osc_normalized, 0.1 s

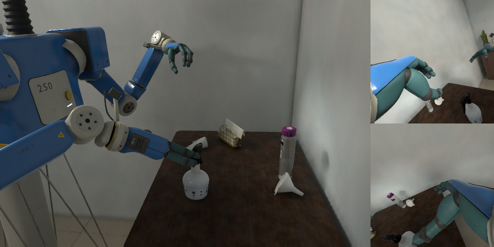R 515 -81 307, 19 86 -48, 93 -31 -19, 96, tips 15 -25 116, 21 116 119, 4 117 119. L 396 385 419, 29 -58 -76, -78 31 -54, 42, tips 16 -22 123, 21 -76 125, 4 -81 125. Camera 744 -700 612, -28 89 -35, 96 28 -4

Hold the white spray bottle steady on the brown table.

[0.000, 0.093, -0.125, 0.027, -0.030, 0.056, -1.00, 0.000, 0.000, 0.000, 0.000, 0.000, 0.000, 0.000, 0.000, 0.000, 0.041, -0.082, -0.060, 0.110, -0.037, -0.206, -0.16, 0.000, 0.000, 0.000, 0.000, 0.000, 0.000, 0.000, 0.000, 0.000]
